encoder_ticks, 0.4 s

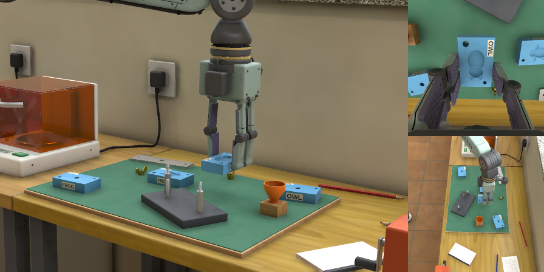R joints -44 106 99 89 74 82 -57, 787 -6 77, 1 0 -100, -24 97 0, 41. Torso joints 516. Camera 52 -766 346, 65 72 -22, 75 -66 3
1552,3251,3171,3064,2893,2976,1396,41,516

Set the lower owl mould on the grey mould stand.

1504,3260,3094,3163,2889,3023,1804,34,516
